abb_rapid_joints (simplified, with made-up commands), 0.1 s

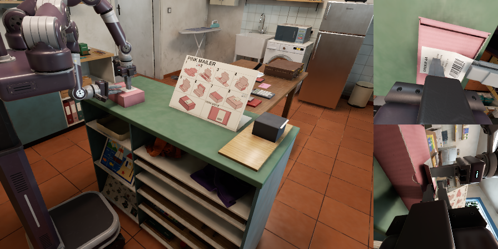R joints -62 73 33 90 57 -90 -77, 403 53 91, 99 7 -14, 14 2 99, 15. L joints -15 55 15 87 -1 23 -70, 476 75 77, 1 0 -100, -100 -7 -1, 0. Torso joints 880. Base. Camera -125 -1046 551, 60 62 -50, 74 -68 4
T_ROB_R: MoveAbsJ [-61.5,72.8,33.0,89.7,56.6,-90.2,-77.3], v10, fine, tool0;
T_ROB_R: g_MoveTo 15.2;
T_ROB_L: MoveAbsJ [-15.5,55.3,14.6,87.0,-0.6,22.7,-69.9], v10, fine, tool0;
T_ROB_L: g_MoveTo 0.0;
Set_torso [880.0];
Set_base [0.0,0.0,0.0];

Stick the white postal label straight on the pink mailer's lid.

T_ROB_R: MoveAbsJ [-58.7,72.0,36.1,92.5,54.1,-93.9,-73.6], v200, fine, tool0;
T_ROB_L: MoveAbsJ [-15.5,55.5,14.5,86.8,-0.7,22.8,-69.7], v20, fine, tool0;
Set_base [0.1,0.2,0.0];
